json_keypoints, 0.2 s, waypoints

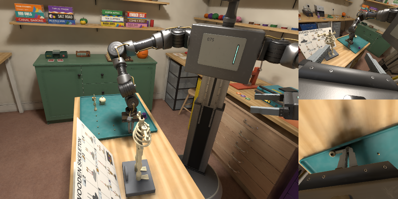R 379 -390 34, 0 0 -100, 61 -79 0, 7. L 526 183 467, -13 -95 -28, -99 13 0, 110. Base. Camera 1179 77 726, -81 -36 -45, -44 89 8
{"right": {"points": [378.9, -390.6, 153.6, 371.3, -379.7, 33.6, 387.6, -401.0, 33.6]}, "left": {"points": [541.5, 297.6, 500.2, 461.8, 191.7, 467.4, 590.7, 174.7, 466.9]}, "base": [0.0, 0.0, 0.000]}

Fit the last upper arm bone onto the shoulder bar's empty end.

{"right": {"points": [379.1, -390.6, 165.5, 373.4, -382.3, 45.5, 385.8, -398.5, 45.5]}, "left": {"points": [541.5, 297.5, 500.2, 461.8, 191.6, 467.5, 590.7, 174.6, 466.9]}, "base": [0.0, -0.2, 0.000]}
